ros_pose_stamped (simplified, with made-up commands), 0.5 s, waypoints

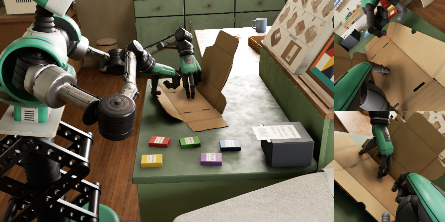R 465 -15 63, 13 6 -99, 93 33 14, 30, tips 16 16 107, 16 78 108, 6 44 74, -10 40 66, -22 39 60. L 560 112 15, 3 -2 -100, -1 100 -2, 96, tips 15 13 123, 24 -106 124, 8 -108 125, -10 -40 66, -21 -39 60. Base. Camera 336 -1266 567, 9 90 -42, 99 -12 -5
right_pose: {position: {x: 0.4646, y: -0.0146, z: 0.0629}, orientation: {x: 0.576, y: 0.815, z: 0.060, w: 0.037}}
right_gripper: {position: 0.0303}
right_thumb: {thumb_x: 0.0161, thumb_y: 0.0156, thumb_z: 0.1070}
right_index: {index_x: 0.0159, index_y: 0.0783, index_z: 0.1076}
right_middle: {middle_x: 0.0062, middle_y: 0.0437, middle_z: 0.0740}
right_ring: {ring_x: -0.0099, ring_y: 0.0404, ring_z: 0.0660}
right_little: {little_x: -0.0216, little_y: 0.0389, little_z: 0.0599}
left_pose: {position: {x: 0.5598, y: 0.1118, z: 0.0148}, orientation: {x: -0.007, y: 1.000, z: -0.012, w: 0.015}}
left_gripper: {position: 0.0960}
left_thumb: {thumb_x: 0.0154, thumb_y: 0.0129, thumb_z: 0.1226}
left_index: {index_x: 0.0239, index_y: -0.1060, index_z: 0.1242}
left_middle: {middle_x: 0.0075, middle_y: -0.1078, middle_z: 0.1248}
left_ring: {ring_x: -0.0098, ring_y: -0.0400, ring_z: 0.0663}
left_little: {little_x: -0.0212, little_y: -0.0386, little_z: 0.0597}
base: {forward: 0.0000, left: 0.0000, turn_left: 0.000}

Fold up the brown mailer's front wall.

right_pose: {position: {x: 0.4351, y: -0.0189, z: 0.0178}, orientation: {x: 0.576, y: 0.815, z: 0.059, w: 0.035}}
right_gripper: {position: 0.0305}
right_thumb: {thumb_x: 0.0157, thumb_y: 0.0146, thumb_z: 0.1063}
right_index: {index_x: 0.0159, index_y: 0.0784, index_z: 0.1076}
right_middle: {middle_x: 0.0062, middle_y: 0.0435, middle_z: 0.0732}
right_ring: {ring_x: -0.0099, ring_y: 0.0407, ring_z: 0.0658}
right_little: {little_x: -0.0208, little_y: 0.0389, little_z: 0.0596}
left_pose: {position: {x: 0.5576, y: 0.1128, z: -0.0023}, orientation: {x: 0.000, y: 1.000, z: 0.017, w: 0.003}}
left_thumb: {thumb_x: 0.0142, thumb_y: 0.0125, thumb_z: 0.1229}
left_index: {index_x: 0.0238, index_y: -0.1059, index_z: 0.1243}
left_middle: {middle_x: 0.0098, middle_y: -0.1028, middle_z: 0.1278}
left_ring: {ring_x: -0.0100, ring_y: -0.0401, ring_z: 0.0666}
left_little: {little_x: -0.0211, little_y: -0.0395, little_z: 0.0593}
base: {forward: -0.0002, left: 0.0000, turn_left: 0.000}
